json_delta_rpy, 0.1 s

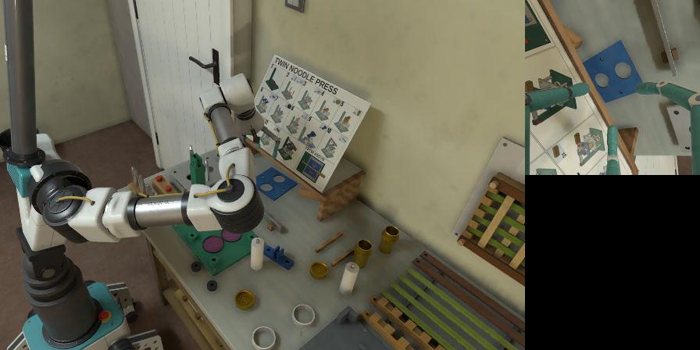R 691 -182 166, 37 4 -93, -55 82 -18, 69, tips 0 -41 200, 35 20 200, -35 20 200. Base. Camera 14 -939 929, 51 57 -64, 76 -65 4

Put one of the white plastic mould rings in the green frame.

{"arm": {"position": {"x": -0.1, "y": 0.0, "z": -10.4}, "rotation": {"roll": 0.0, "pitch": -0.2, "yaw": 0.0}}}
